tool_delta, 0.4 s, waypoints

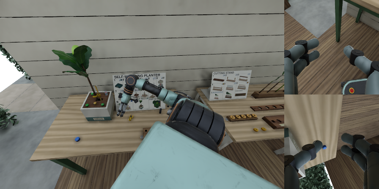R -148 552 411, -38 84 -39, 13 -37 -92, 31, tips 0 -25 145, 12 24 147, -12 24 146. L -351 646 -136, -61 62 49, 69 11 71, 42, tips 0 30 146, 12 -29 147, -12 -29 146. Base. Head -56 43. Camera 1601, 0 69 73, 100 0 0

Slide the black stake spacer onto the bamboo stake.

R498496502500500500501t500500500i500500500m500500500 L502500504500499500501t500500500i500500500m500500500 B502500500
